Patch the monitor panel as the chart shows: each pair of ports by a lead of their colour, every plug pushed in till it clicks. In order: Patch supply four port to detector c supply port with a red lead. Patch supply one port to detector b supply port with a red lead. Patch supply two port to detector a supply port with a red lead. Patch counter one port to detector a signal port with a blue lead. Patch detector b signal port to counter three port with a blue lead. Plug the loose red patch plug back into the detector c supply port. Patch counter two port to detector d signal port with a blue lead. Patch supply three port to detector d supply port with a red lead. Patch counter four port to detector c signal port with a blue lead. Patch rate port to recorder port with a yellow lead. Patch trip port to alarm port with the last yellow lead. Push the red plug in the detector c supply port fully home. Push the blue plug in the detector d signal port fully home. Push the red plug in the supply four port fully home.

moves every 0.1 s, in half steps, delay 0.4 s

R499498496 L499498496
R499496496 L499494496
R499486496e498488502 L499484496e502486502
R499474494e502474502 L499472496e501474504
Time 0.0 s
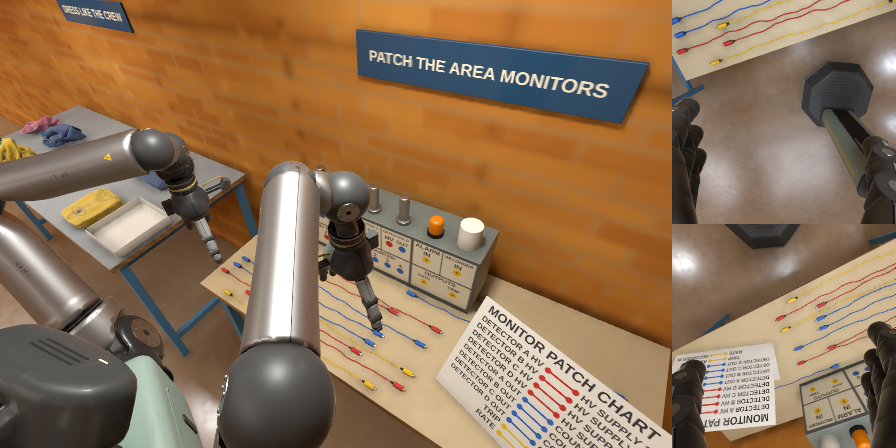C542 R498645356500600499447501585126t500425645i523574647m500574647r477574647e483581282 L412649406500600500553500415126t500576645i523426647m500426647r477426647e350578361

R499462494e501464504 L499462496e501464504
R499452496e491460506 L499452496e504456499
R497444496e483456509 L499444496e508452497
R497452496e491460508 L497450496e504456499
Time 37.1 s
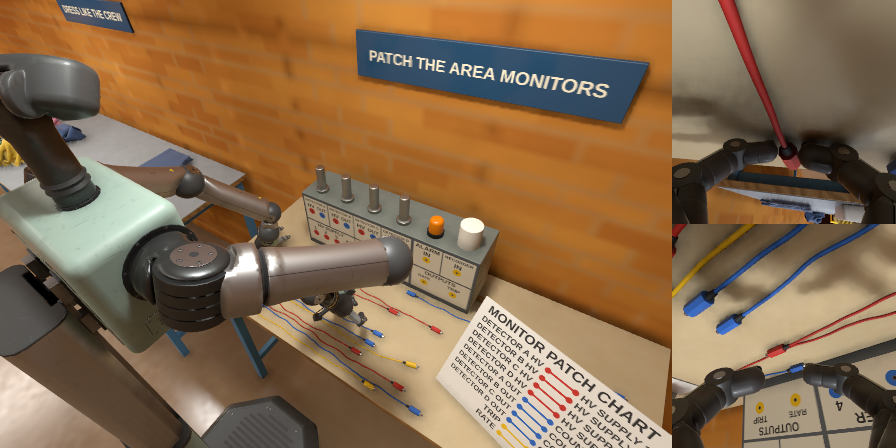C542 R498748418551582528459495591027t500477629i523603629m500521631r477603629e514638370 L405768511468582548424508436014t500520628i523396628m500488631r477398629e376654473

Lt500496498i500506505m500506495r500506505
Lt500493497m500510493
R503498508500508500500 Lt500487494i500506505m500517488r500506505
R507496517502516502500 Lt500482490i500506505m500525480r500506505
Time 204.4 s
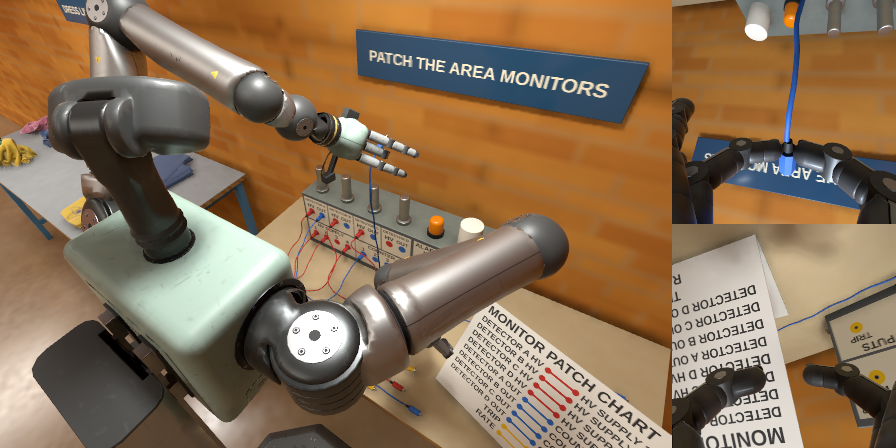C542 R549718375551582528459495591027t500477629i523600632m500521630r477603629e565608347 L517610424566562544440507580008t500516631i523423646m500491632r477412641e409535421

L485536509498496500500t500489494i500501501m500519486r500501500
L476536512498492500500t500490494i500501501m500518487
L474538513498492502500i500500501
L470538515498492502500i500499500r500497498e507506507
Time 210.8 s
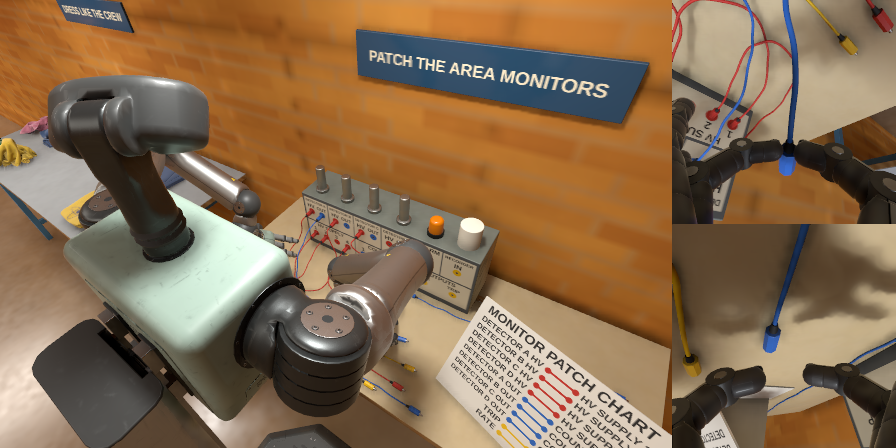C542 R526757404559581502513488598027t500477629i523600632m500521630r477603629e526647375 L429718459507586550400507502008t500517631i523423646m500492632r477414642e374614460

R504498497
hold
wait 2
R500512498500498502500e492502503
R498526498e490510500
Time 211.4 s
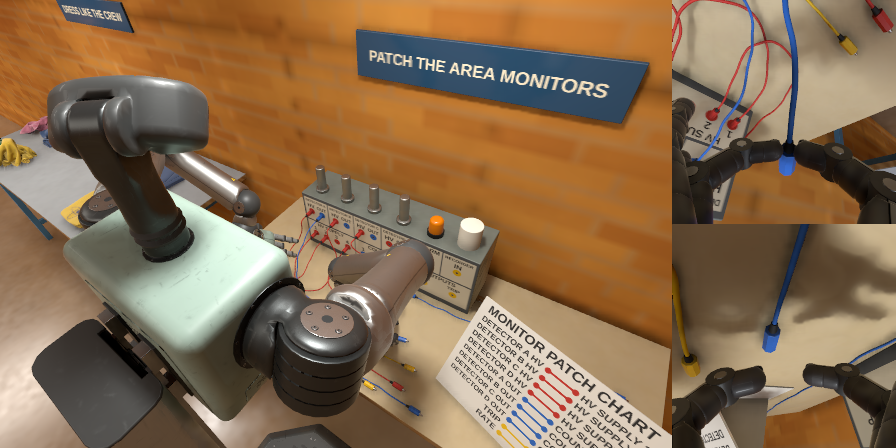C542 R527757404559581502513488598027t500477629i523600632m500521630r477603629e526646374 L429718459507586550400507501008t500517631i523423646m500492632r477414642e374614460

R498530498e490524492
R499528496500498500500e495530485
R501526496e495528485
R502522498e497524484
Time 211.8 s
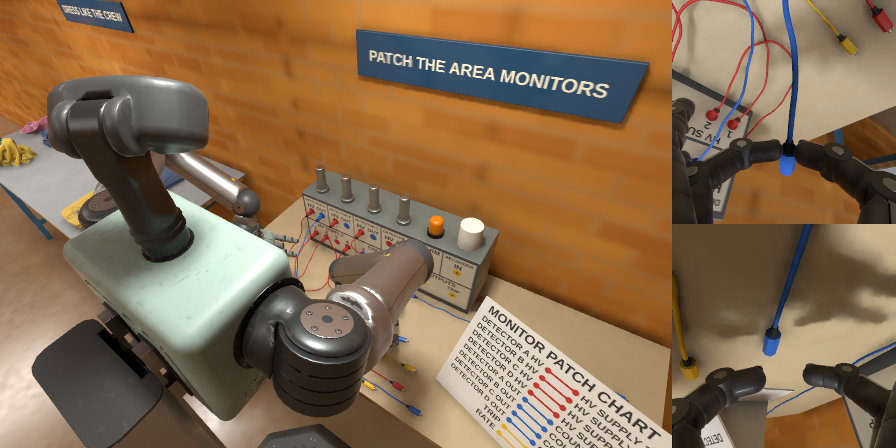C542 R527759404558581503513488598027t500477629i523600632m500521630r477603629e526646375 L429718459507586550400507501008t500517631i523423646m500492632r477414642e374614460

R500518498e498518488
R499514496e498514490
hold
hold
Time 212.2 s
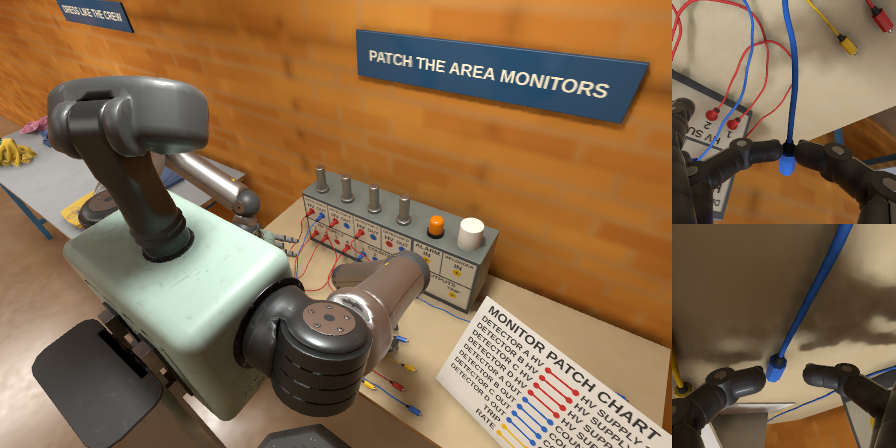C542 R526766404558581503512488599027t500477629i523600632m500521630r477603629e524652372 L429718459507586550400507501008t500517631i523423646m500492632r477414642e374614460

R500504498
hold
Rt500500501m500499500
R498506498t500503501m500495500
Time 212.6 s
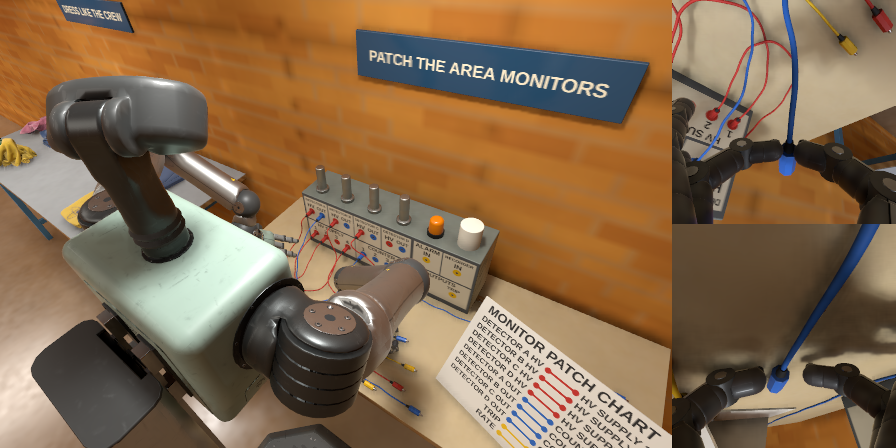C542 R526768404558581503511489599026t500478628i523600632m500521630r477603629e524655370 L429718459507586550400507502008t500517631i523423646m500492632r477414642e374614460

R498508498
Rm500495500
Rt500503501m500495500
Rm500495500
Rm500495500
Rt500503501m500495500
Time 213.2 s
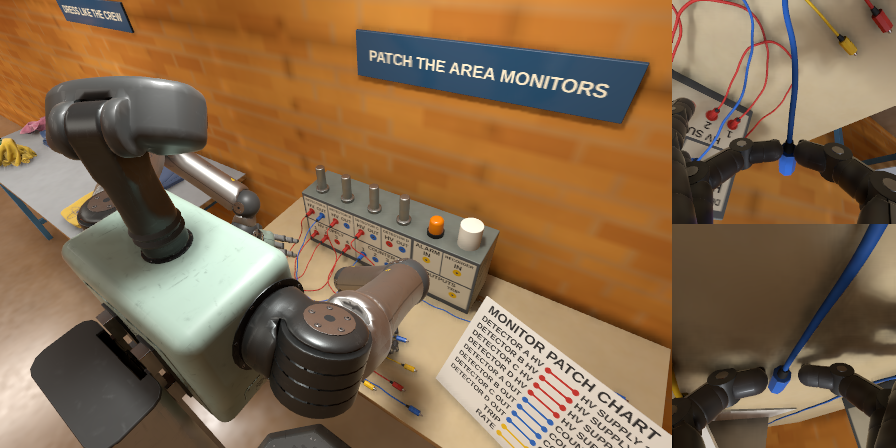C542 R526768403558581502511489599021t500479627i523600632m500517630r477603629e524655370 L429718458507586550400507502008t500517631i523423646m500492632r477414642e374614460

Rm500495500
Rt500504501m500495500
Rt500504502m500495500
Rt500500501m500499499
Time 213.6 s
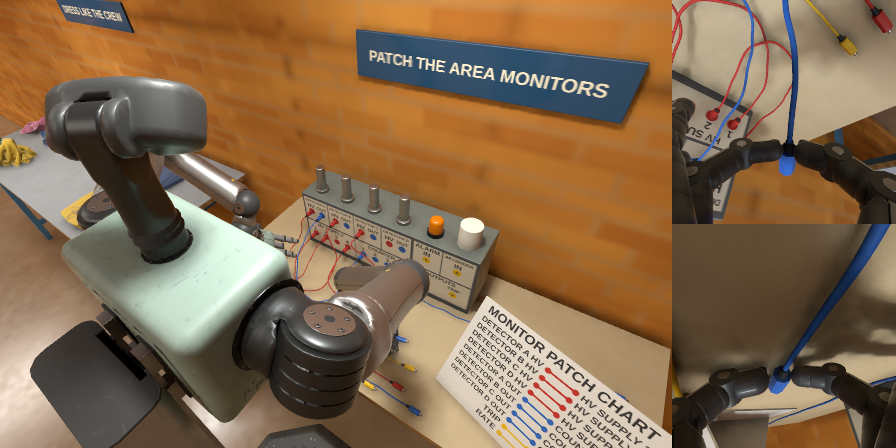C542 R526768403558581502511489599014t500480627i523600632m500512630r477603629e524655370 L429718458507586550400507502008t500517631i523423646m500492632r477414642e374614460

Rt500502500i500501499m500496497r500497502
Rt500504499i500497502m500493495r500494505
Ri500494505r500494505
Rt500506498i500494505m500491494r500494505
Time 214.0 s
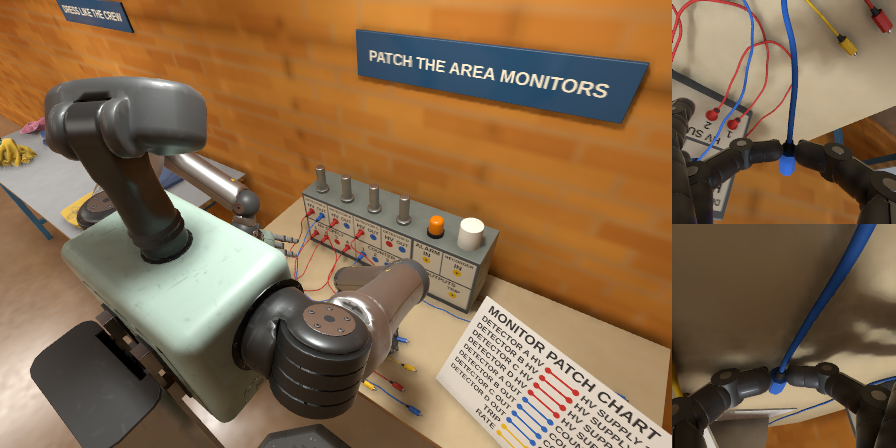C542 R526768403558581502511489599009t500481628i523600632m500508631r477603629e524655370 L429718458507586550400507501008t500517631i523423646m500492632r477414642e374614460

Rt500512495m500484488r500494505 L504498499
Rt500518490i500495504m500476480r500493505 L508498501500504500500e489506498
Ri500493505m500475479r500493504 L513498502500506500500e485512495
R500506498t500520489m500473478r500494504 L513498504502506500500e489512496
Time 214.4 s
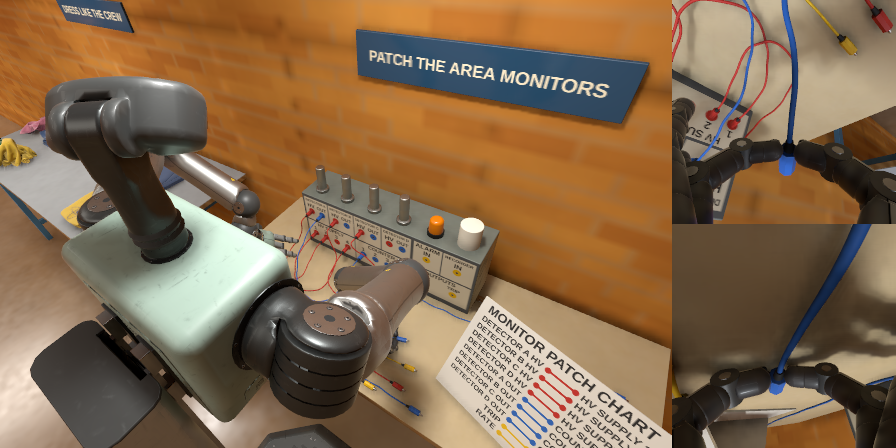C542 R526768404558581503511489599009t500481628i523597634m500508630r477597633e524655370 L429718459507586550400507501008t500517631i523423646m500492632r477414642e374614460

R500500498i500493505r500493504 L517498505502508500500
R498490498500500500500r500493504 L519500507502510500500
R491472495500490500500i500493505 L524498508502514500500
R483456493500478500500i500493504r500496502 L526496508502516500500
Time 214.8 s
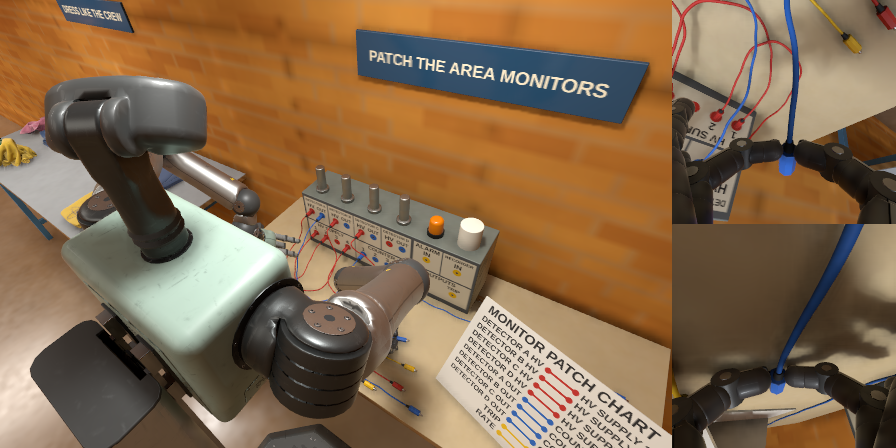C542 R526768404558581503511488599009t500481628i523596635m500508630r477589639e524655370 L430718459508586550400507504008t500517631i523423646m500492632r477414642e372615460

R468450489500468500500t500517489i500494503m500476482r500496502 L526496508502516500500
R453452488500460500500t500514491i500494504m500480487r500494503 L528496509502516500500
R450464491500460498500t500512492i500493504m500483489 L530496511504518499500
R450476494500464498500t500514491i500495503m500481487r500498501e491484516 L531498513504518499500
